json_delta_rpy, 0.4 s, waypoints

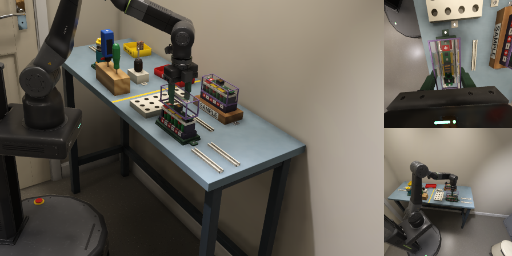R 561 -62 134, 0 0 -100, 78 63 0, 54. Base. Camera 628 -1509 849, -1 87 -50, 100 5 7

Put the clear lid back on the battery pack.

{"arm": {"position": {"x": -0.8, "y": -0.2, "z": -27.2}, "rotation": {"roll": 0.0, "pitch": -0.1, "yaw": 0.0}, "grip": 0.42}, "base": {"forward": 0.0, "left": -0.1, "turn_left": 0.0}}
